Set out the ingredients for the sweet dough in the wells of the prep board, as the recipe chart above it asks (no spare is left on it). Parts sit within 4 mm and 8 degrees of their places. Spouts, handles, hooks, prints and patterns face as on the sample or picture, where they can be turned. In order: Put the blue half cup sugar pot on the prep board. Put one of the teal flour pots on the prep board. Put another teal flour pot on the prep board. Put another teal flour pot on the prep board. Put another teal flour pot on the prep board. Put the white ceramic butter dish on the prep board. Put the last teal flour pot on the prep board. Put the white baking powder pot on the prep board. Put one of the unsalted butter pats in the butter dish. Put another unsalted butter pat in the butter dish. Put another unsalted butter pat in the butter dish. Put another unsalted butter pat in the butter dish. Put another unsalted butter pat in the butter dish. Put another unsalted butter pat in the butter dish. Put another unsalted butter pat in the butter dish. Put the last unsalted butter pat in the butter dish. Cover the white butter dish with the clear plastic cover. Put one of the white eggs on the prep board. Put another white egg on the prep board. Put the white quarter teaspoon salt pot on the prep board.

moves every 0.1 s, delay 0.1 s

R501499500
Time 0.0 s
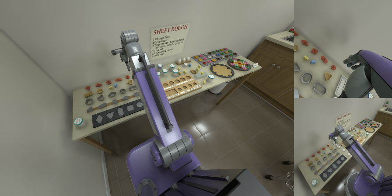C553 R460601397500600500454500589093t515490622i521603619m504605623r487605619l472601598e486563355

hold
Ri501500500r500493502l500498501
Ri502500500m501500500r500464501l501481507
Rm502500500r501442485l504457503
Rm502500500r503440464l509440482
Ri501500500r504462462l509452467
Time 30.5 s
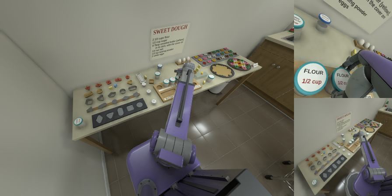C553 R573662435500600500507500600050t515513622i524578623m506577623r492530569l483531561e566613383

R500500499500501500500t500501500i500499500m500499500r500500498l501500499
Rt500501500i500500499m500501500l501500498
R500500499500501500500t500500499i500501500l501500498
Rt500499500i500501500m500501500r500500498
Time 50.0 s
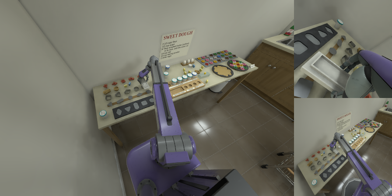C553 R492671427498600499409498459053t515512623i523579623m506579623r492529564l483531556e519621418

Rt500518497i500491500m500489498
Rt500517497
Rt500516497i499492499m499490498
Rt501518497i499491499m499489498
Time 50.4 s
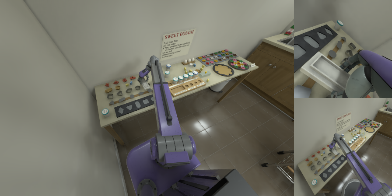C553 R490672431498600499409498459053t515512623i524580623m507580623r492529564l483531556e516621421

R500498498t501521496i499489499m499487497
Rt501519496i499490499m500488497
Rt501517497i499491500m500489498
Rt501516497i499492500m500490498
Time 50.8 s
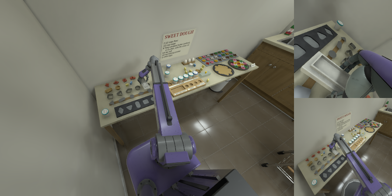C553 R489672430498600499409498459053t515512623i524580623m506579623r492529564l483531556e516621421

Rt500515497
Rt500517497i500491499m500489498
Rt501521496i499489499m500487497
R507498499500502500500
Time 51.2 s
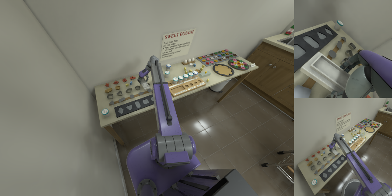C553 R489672430498600499409498459053t515512623i524580623m506580623r492529564l483531556e516621421

R516498499500505500500t501519496i499491499m499488497
R531498498500510500500t501517497m499489498
R544498498500516499500t501516497i500492500m499490498
R557499497500522498500t500515497
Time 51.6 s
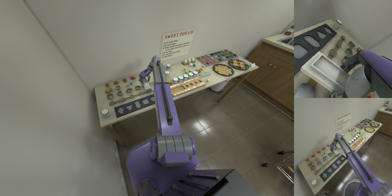C553 R495672430498600499406498465053t515512623i524580623m506579623r492529564l483531556e521621419

R563499497501526498500t500514498i500493500m500491498
R564498497501529498500t500515497i499492499m500490498
R562498498500530498500t500520496i499489499m500488497
R559498498500530498500m500487497
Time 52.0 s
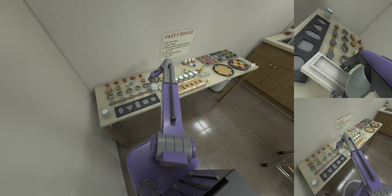C553 R518672430499600500400499498053t515512623i524580623m506580623r492529564l483531556e543621409

R558499498500530498500t500518496i499491499m500488497
R557498498500530498500t501517497m499489498
R557498498499529498500t501516497i499492500m499490498
R559498498499530498500t501514497i500493500
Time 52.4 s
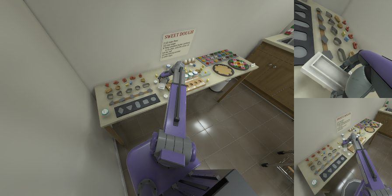C553 R541672429501600499408501538053t515512623i524580623m506579623r492529564l483531556e561621398

R560499498499530498500m500491498
R562502499500530498500t500515497m500490498
R562506499500529498500t500517497i499491500m500489498
R555517499499526498500t500518497
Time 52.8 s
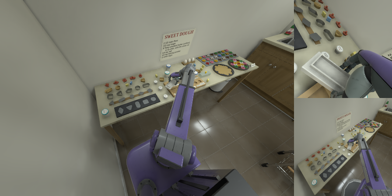C553 R565672429502600497431503572053t515512622i524580623m506580623r492529564l483531556e576620390

R544530499499522499500i499490499m500488497
R527533499499516499500t500521496i499489499m500487497
R512528499500508499500
R503517500500503499500t501520496
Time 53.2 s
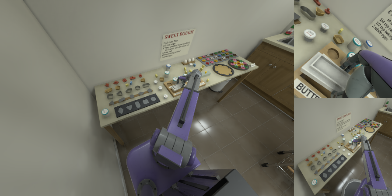C553 R583684428501600495457505590053t515512623i524579623m507579623r492529564l483531556e586631385

Rt501519496i500491499m499488497
R499500500t501518497m499489498
Rt501517497i500492499
Rt500516497m500490498
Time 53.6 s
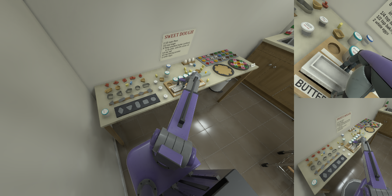C553 R584687428502600495458505591053t515512623i524580623m506579623r492529564l483531556e586632385

Rt500514497i499493500
Rm500491498
R499499500t500513498
R498499500m500490498
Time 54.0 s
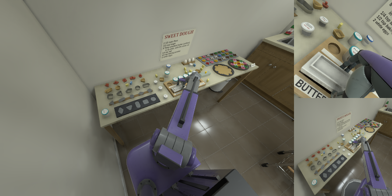C553 R584687428502600495458505591053t515512622i524580623m506580623r492529564l483531556e586632385

Rt500516497i500491499m500489498
Rt501517497m500488498
Rm499489498
Rt501516497i499492500
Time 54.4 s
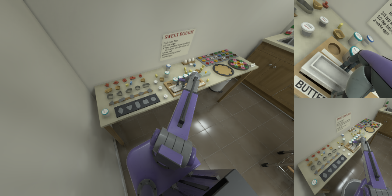C553 R583687428502600495458505591053t515512623i524580623m507580623r492529564l483531556e585632385

R500500499t500514498i499493500m499490498
R501504499498502501500t500513498
R502508499497503502500t500514498
R501508501498502502500
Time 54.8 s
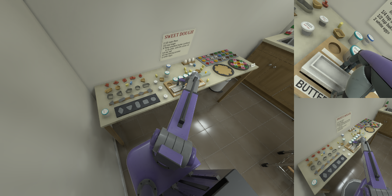C553 R584689428501600493460507591053t515512623i524580623m506580623r492529564l483531556e586634386

R500505501t500515497
R500502500503500502500
R500501498505500502500
R500501497505500502500
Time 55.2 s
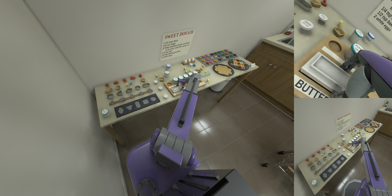C553 R584691428498600495460504592053t515512622i524580623m506580623r492529564l483531556e587636386

R500500498504500502500i499492500
hold
R500499499t501516497
Rt501519496i499490499m500488497
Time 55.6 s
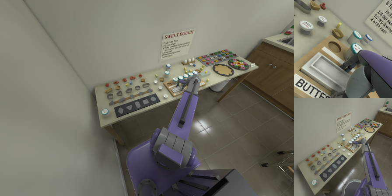C553 R584691428496600499460499592053t515512622i523580623m506580623r492529564l483531556e588637383

Rt501521496i499489499m500487497
R500500499t501519497m500488497l500500501
Rt500509499i500496500m500495499
R499499499t500499500i500501500m500501500r501500500l501500500
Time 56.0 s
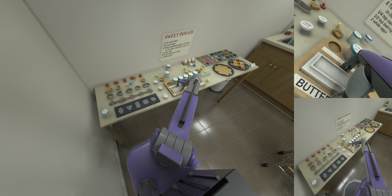C553 R584691428496600499460499592053t515512622i523580623m506580623r492529564l483531557e588638383

Rr501500500l501500500
Rt500499500i500501500r499500500
R500499500t500499500m500501500r499500500
Rt500498500i500502500m500502500
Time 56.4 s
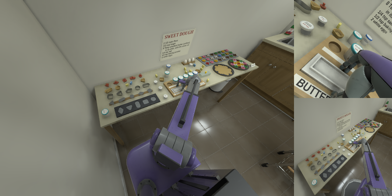C553 R584691428496600499460499592056t515510623i523582623m506581623r492529564l483531556e588637383

R499493499t500495500i500506500m500506500r500500502l500500502
R498485499t500493499i500510499m500510500r500500503l500499505
R486482495500498500500t501491499i500512498m500512500r499501509l500501507
R469483491500494500500t501490500i500512497m500512500l500501510
R452487487500490500500t500492500i500510498m500509500
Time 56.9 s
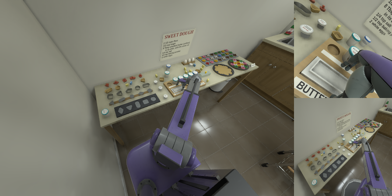C553 R582687427496600499460499591074t515503622i524591622m506591623r492529569l483530561e586634382

R443491486500488500500t500495500i500505499r500501503l500501504
R440494487500486500500i500501500r500501503l500501502
R440495487500485500500l500501502
R440495487500485500500l500501502
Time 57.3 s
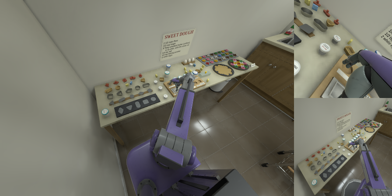C553 R562683423497600499446500584090t515495622i524600620m506600623r491530576l482532567e571630379

R440495487500484500500l500501502
R440495487500484500500l500500502
R440495487500484501500
R440495486500484501500
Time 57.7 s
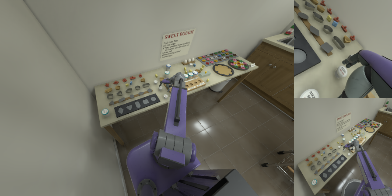C553 R538682417499600498429500571090t515495622i524600620m506600623r491531578l482533569e554629377

R441495485500484501500
R442495483501484500500
R441496482501484500500
R441496481500484501500
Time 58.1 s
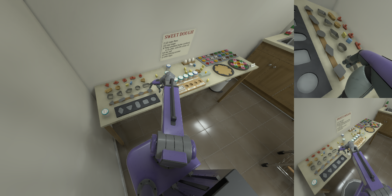C553 R515680412499600498416500554090t515495622i524600620m506600623r491531578l482532570e538627376

R443496480500485501500
R444496479500485501500
R443496477500485501500
R444496476500485501500
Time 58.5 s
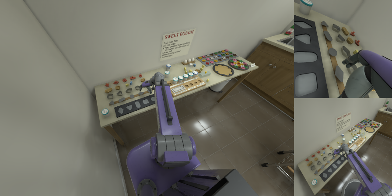C553 R492678404500600499406500535090t515495622i524600620m506600623r491531578l482532570e520626373

R444496474500486500500
R444496472500486500500
R446495471500486501500
R447495470500486501500
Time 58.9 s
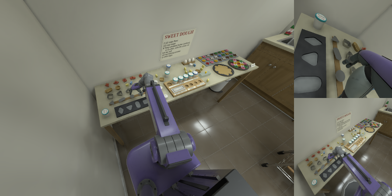C553 R470677394501600499401501516090t515495622i524600620m506600623r491531578l482532570e503625369

R447495469500486501500
R448496468500486501500
R449496467500486501500
R450496466500487501500
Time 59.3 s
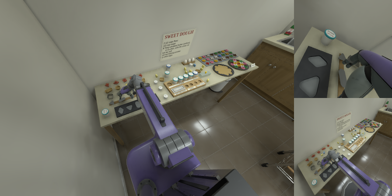C553 R449675382501600500400501496090t515495622i524600620m506600623r491531578l482532570e486623363

R450496466499487501500
R450495465499488501500
R450495465500488501500
R452495466500489501500
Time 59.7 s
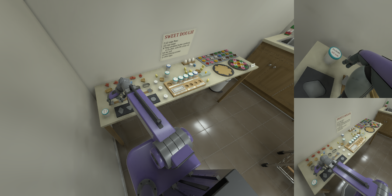C553 R429674368501600500402501479090t515495622i524600620m506600623r491531578l482532570e469622357

R455496469500490501500
R463496475500493501500
R473497483500496501500
R484497490
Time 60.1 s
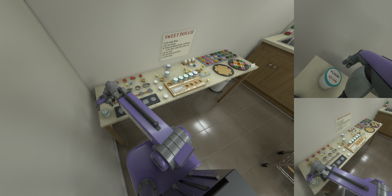C553 R411673356501600501406501466090t515495622i524600620m506600623r491531578l482532570e453621350

hold
hold
hold
hold
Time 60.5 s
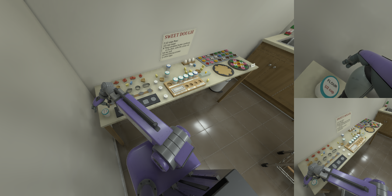C553 R407672353500600501406500465090t515495622i524600620m506600623r491531578l482532570e449621349

hold
R502500501
R503500501
hold
hold
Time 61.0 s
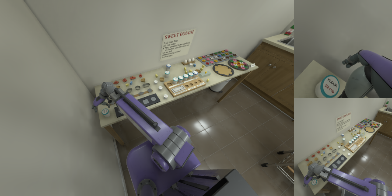C553 R407672354500600500406500465090t515495622i524600620m506600623r491531578l482532570e450621349

hold
R502506501499501500500t500503500i500498501m500498500
R503515501499502500500t500506500i500495502m500495500
R503523501500503500500t500509500i500492502m500492500
R503525501500503500500t500510500i500490502m500490500
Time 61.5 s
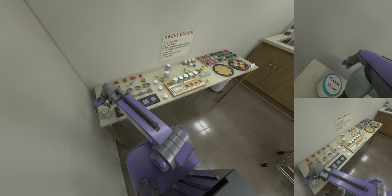C553 R407676354500600499406500466083t515499622i524596621m506597623r491531578l482532570e450623349

R503523501t500511500i500489501m500489500
R502519501t500510500i500489501m500489500
R501512500t500508500i500495500m500489500
R501507500t500506500i500496500m500495500
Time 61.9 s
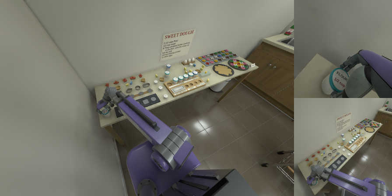C553 R408685354500600499405500468057t515511622i523583623m506583623r491531578l482532570e451631349

R501503500t500499501i500497500m500499500
Rt500493500i500501500
Rt500501499i500499500m500496499r500500499
Rt500511498i500494499m500491498r500499496l501500497
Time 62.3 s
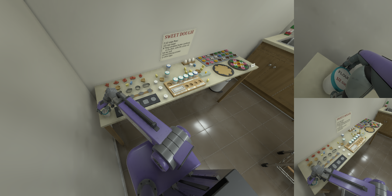C553 R408687354500600499405500468057t515509623i524582623m506581623r491531578l482532570e451633349

Rt501517498i500491500m500490498l502499496
R501497499r500499496
R501490499t501515498i499493500m500490498r500499496l502499496
R503480501500501500500i499493499r500499496l501499496
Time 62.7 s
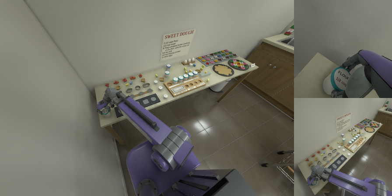C553 R408686354500600499405500468049t516514622i524578623m506577623r491530575l483531566e451633349

R509468506500503500500r500499496l501499496
R519461513500507500500t500512498i500495500m500492499r500499496l501499496
R533466525500510500500t500511498i500496500m500493499r500499496
R545477535500512500500t500509499i500497500m500494499r500499496l500500498
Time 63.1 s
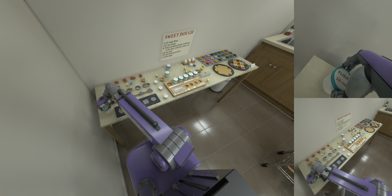C553 R413674358500600500403500474048t516514622i524578623m507577623r492529570l484530560e454624350

R551489541500513500500t500507499r500499496l500501499
R554496543500514500500t500506499i499497500m499495499r500500497
R555499543500515500500t500505499i499498500r500501498l500501501
R555500543501515499500m500496499l500501503
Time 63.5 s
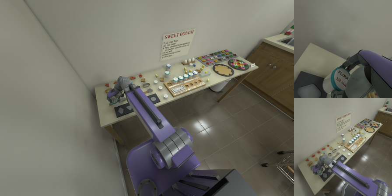C553 R432670373500600499400499492049t516513622i524579623m506577623r492528567l483530558e471619357

R556500542501516499500t500504499r500501500
R556500541500516499500t500507499i500496500m500494499
R556500540500516499500t500508499i500495500m500493499r500501498l501500500
R557500539501517499500t499509499m500492499r500500497l501500499
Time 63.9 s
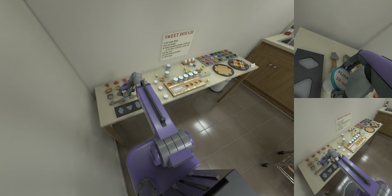C553 R454670389500600499401500514050t516513622i524579623m506577623r492529568l483531560e489619365

R558500538501517499500r500500496l501500498
R558500537501517499500m500494499r500500496
R559500536500517499500t500507499i500498500m500495499
R561500535500518499500t500505499i500499500m500496499r499500499l500500502
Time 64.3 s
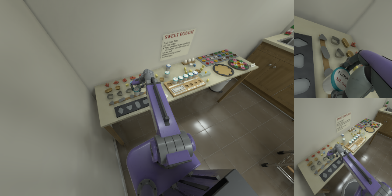C553 R476670404500600499407500536049t515513622i524578623m506577623r492529565l483531557e506619372

R561500533501518499500t500504499m500497499r499500502l500500504
R561500532501518499500t500503499r499501504l500500506
R562500531501518499500t501507499i499496500m500494499r500501504
R563500531500518499500t501512498i499494499m499491498r500500499l501500502
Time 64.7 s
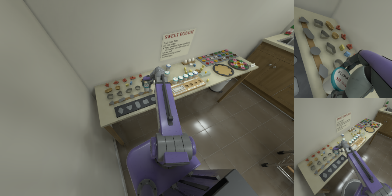C553 R499670417500600499418500557050t515513622i524579623m507578623r492529569l483531561e523619379

R562500530500518499500t501515497i499492499m499489497r500500496l501500499
R563500529500518499500r500499496l501500497
R563499528501518499500t500514498m500491498r500499496l501500497
R563499528501517499500t500511499i500495500m500492499r500500496
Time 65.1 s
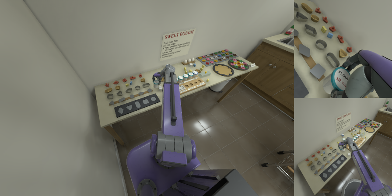C553 R524670428500600499434501575048t516514622i523577623m506576623r492529568l483531559e539619385

R564500528501516499500t500510499i500496500m500493499r500500496l500500498
R562501528500515499500t500508499i500497500m500494499l501500500
R557504527500514499500t499506499i500498500m500495499r500501499l501500502
R549509523501511499500t499505499r499501502l501500504
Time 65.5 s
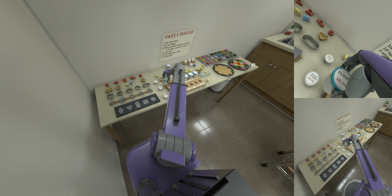C553 R548670439500600499452501588049t516513622i524578623m506576623r492529565l483531557e556619392

R533515516501507499500t499504499i500499500m500496499r499501504l500500506
R518517509t500503499r499500504l500500506
R506512503r500500504l500501506
R502505501500501500500t500504499
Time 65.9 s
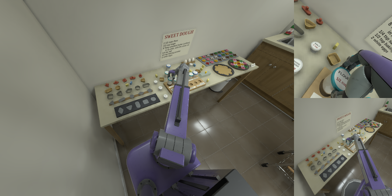C553 R560676445500600499459501591050t516513622i524579623m506577623r492530571l483531563e566624397

Rt499506499i500496500m500494499
Rt499508499m500493499r500500497l501500499
Ri499495500l501500497
Rt500508499r500499496
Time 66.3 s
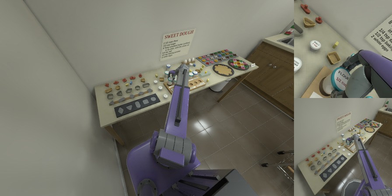C553 R560677445500600499460501592049t515513622i524578623m506577623r492530572l483531564e567625398

R499499499t500507499i499497500r500500496l501500498
R498499498t500506499m500495499l501500500
Rt500505499i500498500r500500499l501500501
Rr499500501l500500503
Rt500506499i500497500r499500502
